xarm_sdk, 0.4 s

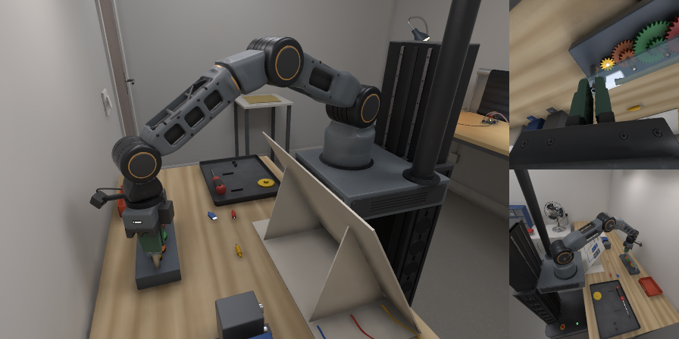R 621 185 100, -1 0 -100, -30 -95 1, 7. Base. Camera 566 717 498, -26 -86 -43, -96 29 -1
arm.set_servo_cartesian([620.9, 185.3, 100.4, 179.7, 0.3, -17.3])
arm.set_gripper_position(66)
base.move(0.0, 0.0, 0.0)

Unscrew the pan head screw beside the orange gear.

arm.set_servo_cartesian([621.9, 185.3, 100.6, 179.7, 0.1, -17.7])
arm.set_gripper_position(383)
base.move(0.1, 0.0, 0.0)
